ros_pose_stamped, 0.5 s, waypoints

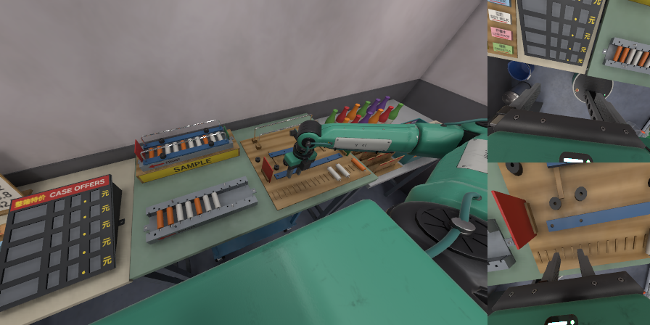R 417 -372 928, 0 0 -100, -1 -100 0, 35. L 352 413 1173, 0 0 -100, 0 -100 0, 110. Base. Head -22 50. Camera 125 -29 1476, 60 -24 -77, -37 -93 0
right_pose: {position: {x: 0.4172, y: -0.3716, z: 0.9282}, orientation: {x: -1.000, y: 0.005, z: 0.001, w: 0.000}}
right_gripper: {position: 0.0345}
left_pose: {position: {x: 0.3524, y: 0.4128, z: 1.1731}, orientation: {x: 1.000, y: 0.000, z: -0.001, w: 0.001}}
left_gripper: {position: 0.1100}
base: {forward: 0.0000, left: 0.0000, turn_left: 0.000}
head: {pan: -0.384, tilt: 0.871}

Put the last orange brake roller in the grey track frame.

right_pose: {position: {x: 0.3976, y: -0.5640, z: 0.9201}, orientation: {x: -1.000, y: 0.005, z: 0.001, w: 0.000}}
left_pose: {position: {x: 0.3519, y: 0.4125, z: 1.1733}, orientation: {x: 1.000, y: 0.000, z: -0.001, w: 0.001}}
base: {forward: 0.0000, left: 0.0001, turn_left: 0.000}
head: {pan: -0.383, tilt: 0.871}
